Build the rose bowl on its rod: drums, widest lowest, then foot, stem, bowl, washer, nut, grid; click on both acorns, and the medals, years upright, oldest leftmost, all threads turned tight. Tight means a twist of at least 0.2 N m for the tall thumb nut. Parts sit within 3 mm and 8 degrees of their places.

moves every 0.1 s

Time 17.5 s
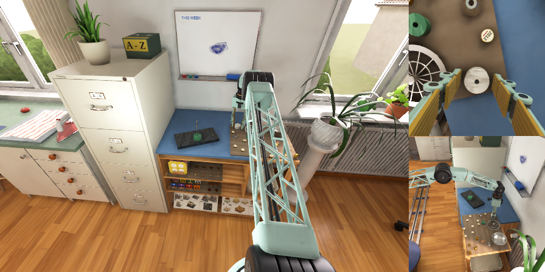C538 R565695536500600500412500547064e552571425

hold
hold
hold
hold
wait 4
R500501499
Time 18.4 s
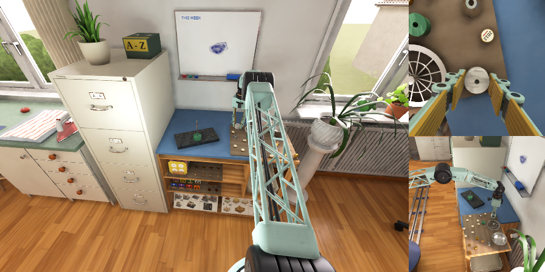C538 R565694536500600500412500547046e552571425

hold
hold
hold
R499491500
R497480498
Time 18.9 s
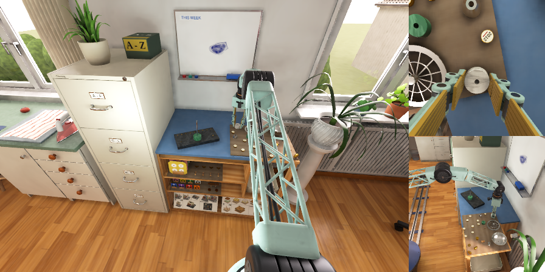C538 R565693536500600500412500547046e552570425

R487465493
R476458488
R463461481499500499500
R455468476
R450474473
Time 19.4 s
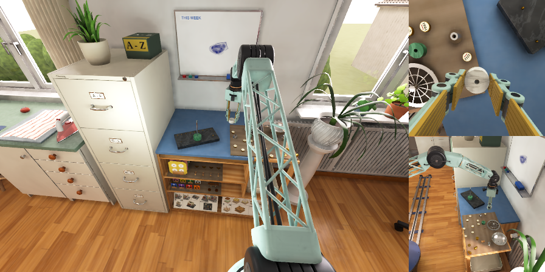C538 R548675527501600502412500547046e543545418

R449474473
R449476473
R449477474
R449476473
R449476474
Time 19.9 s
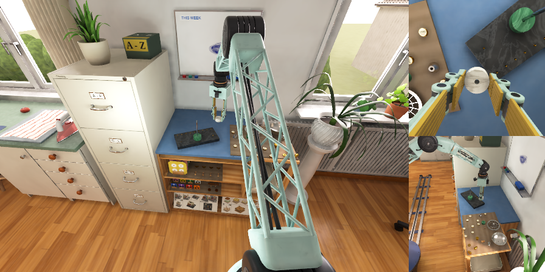C538 R521662513501600502412500547046e527524409

R449476474
R449476474
R449476473
R450477474
R455481477
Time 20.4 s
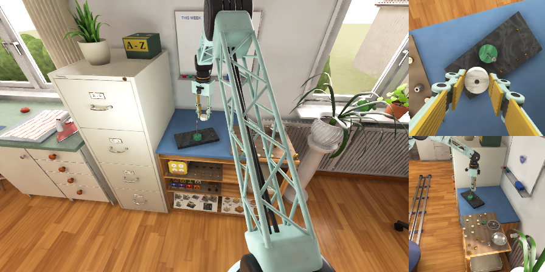C538 R494650499501600501412500547046e512509398

R463487481
R476497488
R488505495
R496506499
hold
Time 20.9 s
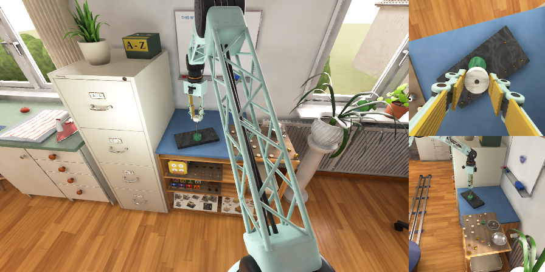C538 R485649494500600500412500547046e506506394

hold
hold
hold
R500501501
R500503501
R500504500
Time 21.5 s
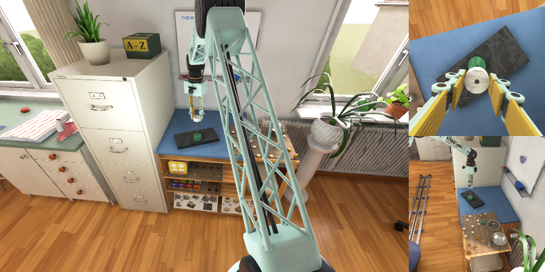C538 R485649495500600500412500547046e506506395

R500504500
R500504500
R500504500
hold
R500500500
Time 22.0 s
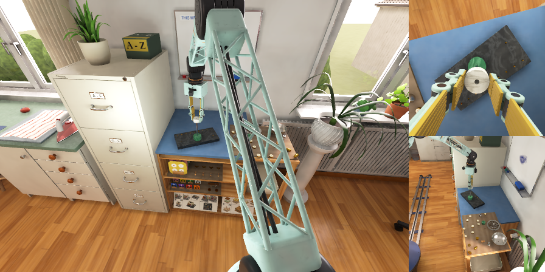C538 R485652495500600500412500547046e506507395

hold
hold
R500510500
R500521500
R500534500
R500539500
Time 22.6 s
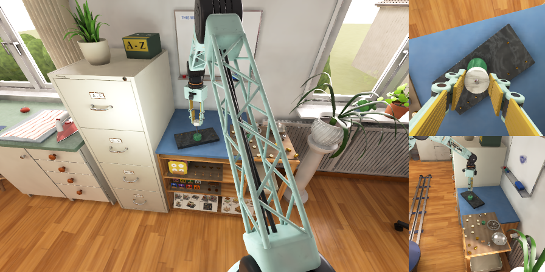C538 R485660495500600499412501547046e505511398

R500543500
R500542500
R500536500
R500529500
R500518500
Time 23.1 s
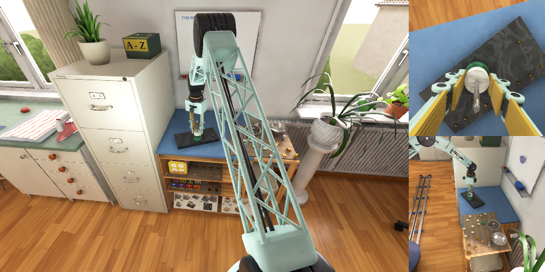C538 R485681495500600499412500547046e504522405

R500508500
hold
hold
R500501500500500500514
hold
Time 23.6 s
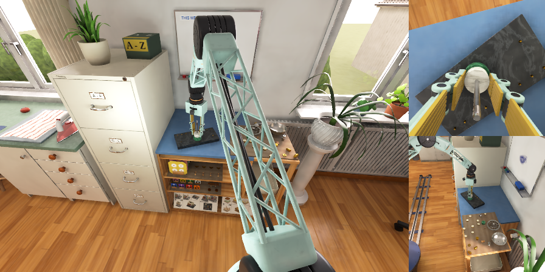C538 R485682495500600500412500547046e504523405

hold
hold
hold
hold
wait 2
R500490500
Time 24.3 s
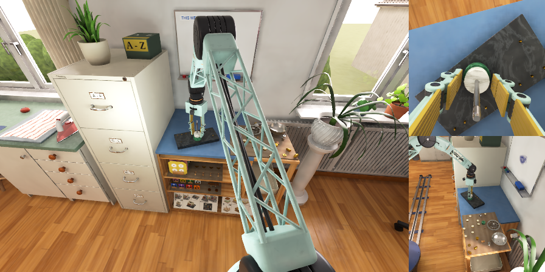C538 R485683495500600500412500547061e504523406

R500477500
R500460500
R500449500
R500441500
R501439500
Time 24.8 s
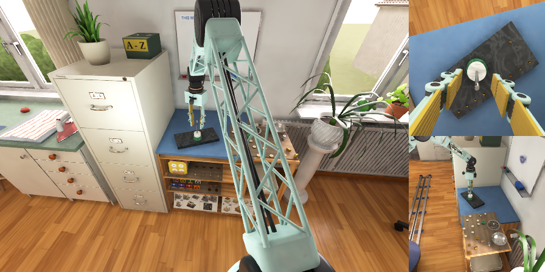C538 R485661495500600501412499547061e505511398

R506445501
R513455501499500500493
R526474503
R539494504
R550514505
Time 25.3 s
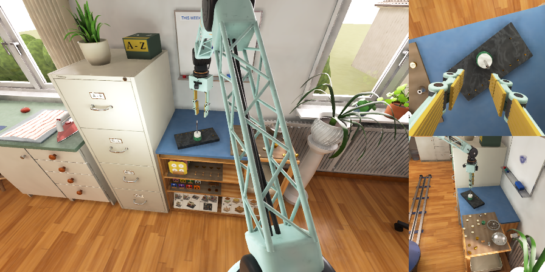C538 R495642496500600501412499547054e512502392

R555524505
R557528506
R557529506
R556527505
R556527505
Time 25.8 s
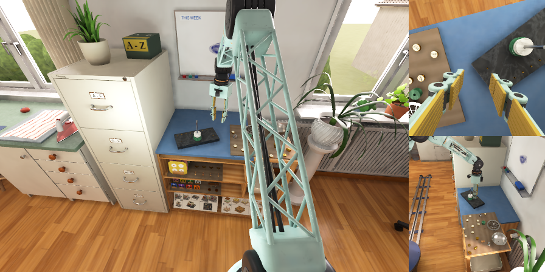C538 R525656498499600500412499547054e529508399

R557528505
R557528505
R556528506
R556527506
R556528505
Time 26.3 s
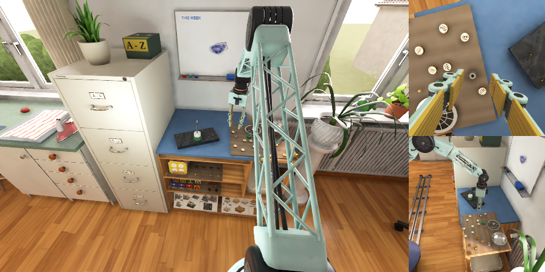C538 R555671501498600499412499547054e547519405

R556528505
R552530505
R545530504
R531526503
R516521502501500498500
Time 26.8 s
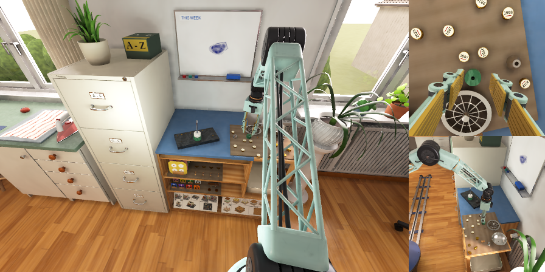C538 R580686503498600499412499547054e562532410

R505511501
R500504501
hold
hold
R499505500
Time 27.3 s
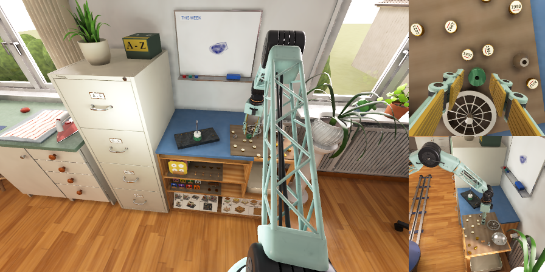C538 R581689503500600500412500547053e562533411

R500509500
R500513501
R500513501
R499509500
R500504500
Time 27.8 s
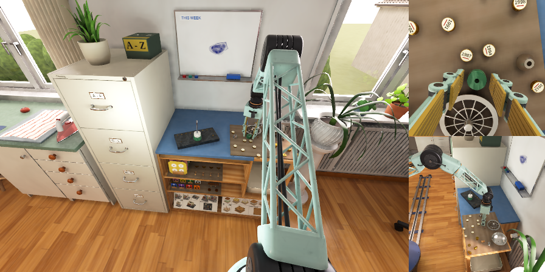C538 R581695503500600500412500547054e563537412

R500501500
R500500500500500500473
hold
R500500500
hold
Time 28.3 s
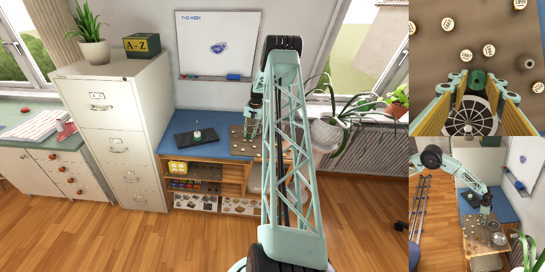C538 R581695503500600500412500547037e563537413

hold
hold
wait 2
R499491500
R496479500
R485465498
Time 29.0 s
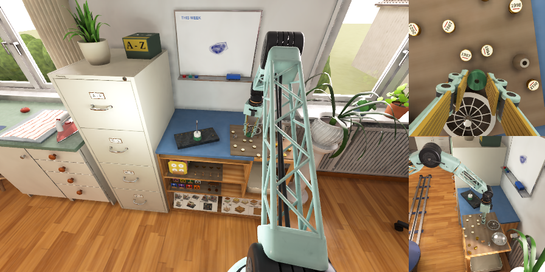C538 R581691503500600500412500547036e562534411

R472460497
R457464495
R448470495
R443476495
R441478495
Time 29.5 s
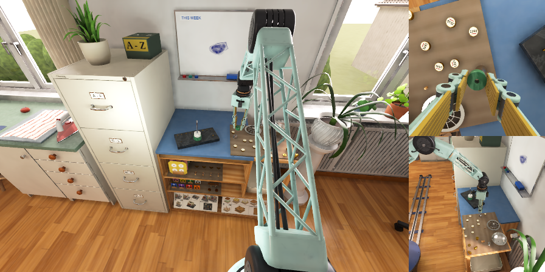C538 R555672501501600501412500547036e547519406

R441479495
R442478494
R442477494
R442478494
R442479495
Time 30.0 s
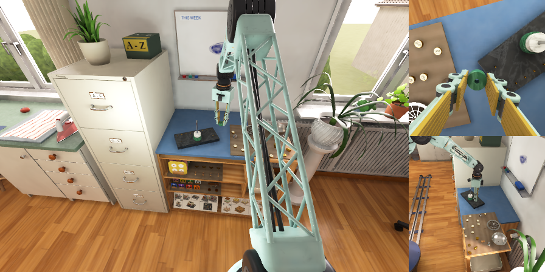C538 R524661498501600501412501547036e529511400

R442478494
R442478495
R442478495
R445481495
R450486495
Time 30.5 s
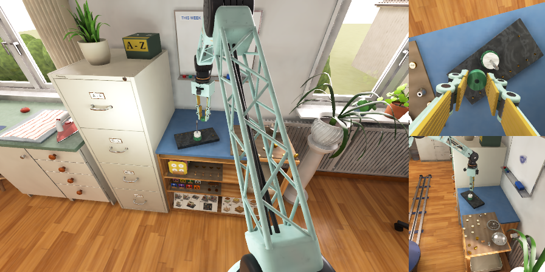C538 R494650496501600500412501547036e512506395

R463493496
R477500498
R490503499
hold
hold
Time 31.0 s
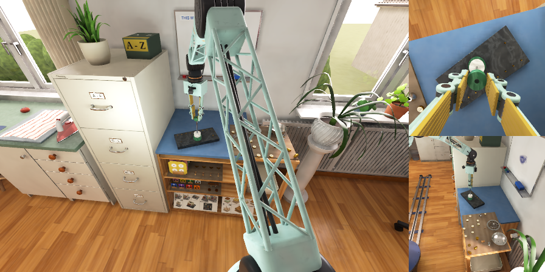C538 R485649495500600500412500547036e506506395

hold
hold
R500502500
R500503501
R500504501
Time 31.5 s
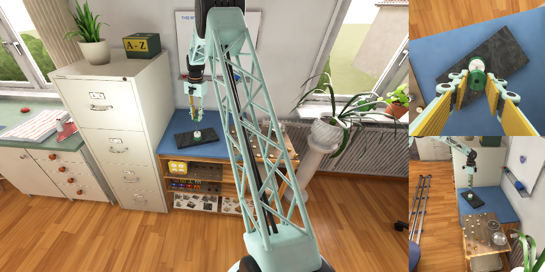C538 R485650495500600500412500547036e506506395

R500504500
R500505500
R500504500
R500502500
hold
hold
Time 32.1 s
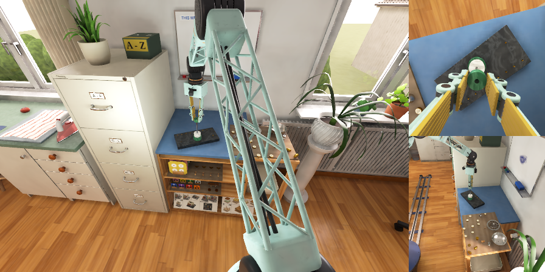C538 R485652495500600500412500547036e506507395

R500507500
R500516500
R500527500
R500533500
R500536501501500500500
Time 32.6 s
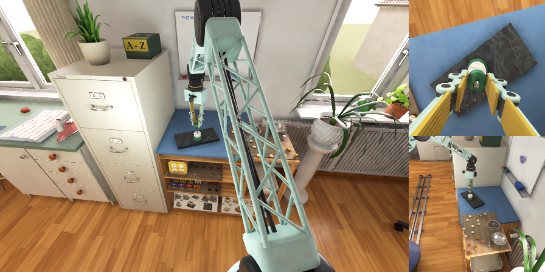C538 R485664495500600499412500547036e505512399

R500535501
R500529501
R500524500
R500514500
R500507501
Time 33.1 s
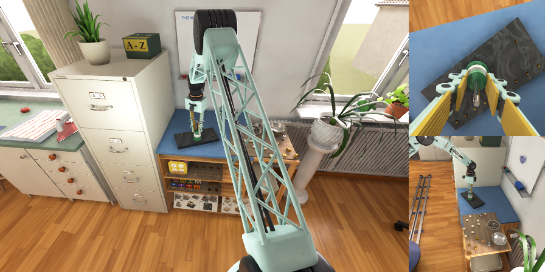C538 R485676495500600500412500547036e504519403

hold
hold
hold
R500500500
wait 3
R500500500500500500515
hold
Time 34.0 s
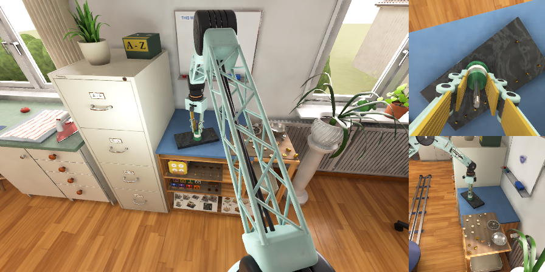C538 R485677495500600500412500547036e504520403

hold
hold
hold
hold
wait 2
R500491500
